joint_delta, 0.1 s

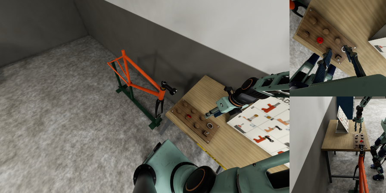R joints 4 22 13 123 -8 36 -39, 422 59 115, 0 1 -100, 81 -59 -1, 51. Torso joints 392. Base. Camera -33 185 684, 36 39 -85, 73 -68 0

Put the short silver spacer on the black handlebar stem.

R582527534510454470282500 B500500500
